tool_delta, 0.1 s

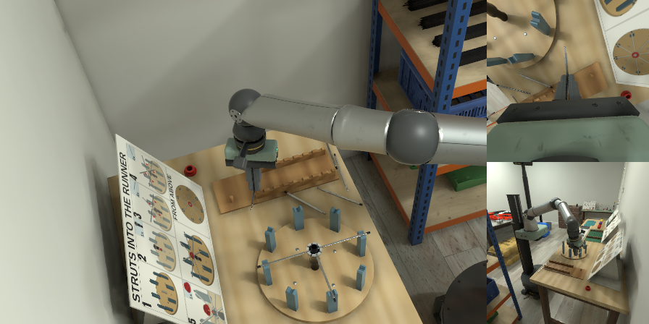R -108 1202 866, -3 98 -17, -99 0 14, 3. Base. Camera 1313, -9 79 61, 99 11 0

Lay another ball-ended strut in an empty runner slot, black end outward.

R529461498504500484497 B500500500
